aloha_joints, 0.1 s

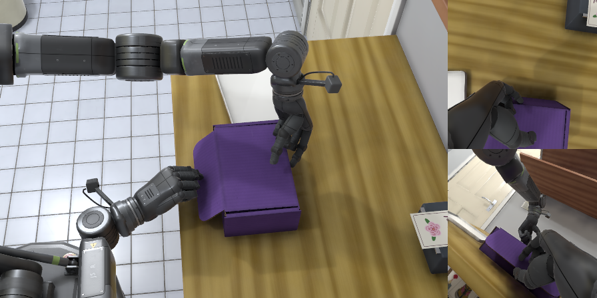R joints 67 23 -102 114 -43 -67 100, 477 89 46, 70 41 -58, 51 29 81, 6, tips 15 32 125, 15 63 126, 6 43 75, -10 40 66, -21 39 59. L joints 84 11 -40 41 59 -97 67, 664 103 102, -35 -67 -66, -58 -39 71, 40, tips 15 -9 125, 15 -84 126, 6 -44 74, -10 -40 66, -21 -39 60. Torso joints 188. Base. Camera 521 -550 1013, 2 60 -80, 100 -3 0
[1.472, 0.187, -0.697, 0.711, 1.022, -1.690, 1.172, 0.41, 0.015, -0.009, 0.125, 0.015, -0.084, 0.126, 0.006, -0.044, 0.074, -0.010, -0.040, 0.066, -0.021, -0.039, 0.060, 1.162, 0.395, -1.775, 1.985, -0.745, -1.177, 1.743, 0.06, 0.015, 0.032, 0.125, 0.015, 0.063, 0.126, 0.006, 0.043, 0.075, -0.010, 0.040, 0.066, -0.021, 0.039, 0.059, 0.188, 0.000, 0.000, 0.000]

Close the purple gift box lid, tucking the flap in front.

[1.474, 0.185, -0.698, 0.705, 1.022, -1.689, 1.170, 0.41, 0.015, -0.009, 0.125, 0.014, -0.084, 0.125, 0.006, -0.044, 0.074, -0.010, -0.041, 0.065, -0.021, -0.039, 0.060, 1.146, 0.393, -1.776, 1.937, -0.829, -1.157, 1.796, 0.03, 0.015, 0.033, 0.125, 0.016, 0.058, 0.125, 0.006, 0.043, 0.075, -0.010, 0.040, 0.066, -0.021, 0.039, 0.059, 0.188, 0.000, 0.000, 0.000]
